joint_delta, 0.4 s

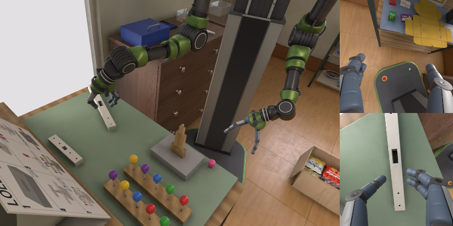R joints 31 0 94 -23 -58 -167, 422 -508 847, -18 -19 -97, -72 69 0, 43, tips 0 -31 145, 12 30 146, -12 30 147. L joints 0 -30 85 65 -67 23, 255 82 705, 44 -33 -83, -38 -91 16, 126, tips 0 75 145, 12 -74 147, -12 -74 147. Torso joints 710. Base. Camera 1063 -89 1455, -74 -16 -65, -29 95 10

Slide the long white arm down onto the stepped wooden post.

R501503449491546516499t500500500i500499500m500500500 B500500500
